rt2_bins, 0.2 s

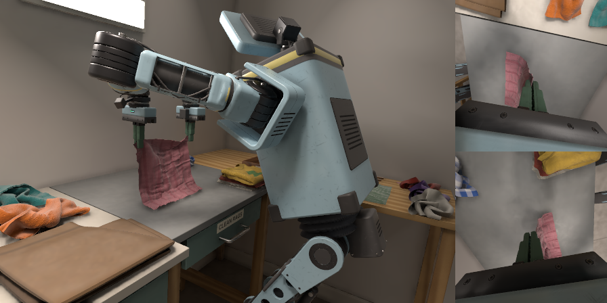R 438 62 1013, -1 0 -100, -100 1 1, 2. L 437 305 1013, 0 0 -100, 100 0 0, 2. Base. Camera -325 909 1192, 55 -81 -19, -82 -57 7

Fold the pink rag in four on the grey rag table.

0 141 128 118 128 128 128 248 141 128 118 128 128 128 248 128 128 128
